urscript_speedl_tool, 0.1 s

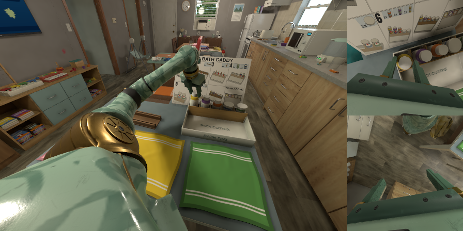R 399 196 -199, 0 100 0, -47 0 88, 110. L 113 307 587, 27 92 28, 73 0 -69, 42. Base. Head 62 38. Camera 434, 0 61 79, 100 0 0

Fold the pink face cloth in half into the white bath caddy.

speedl(in_tool([-0.013, 0.019, 0.007, 0.00, 0.01, 0.13]), a=5) # right
rq_move(0) # right
speedl(in_tool([0.010, 0.000, -0.036, 0.00, 0.00, 0.00]), a=5) # left
rq_move(157) # left
set_base([0.000, 0.000, 0.00])
set_head([0.00, 0.00])
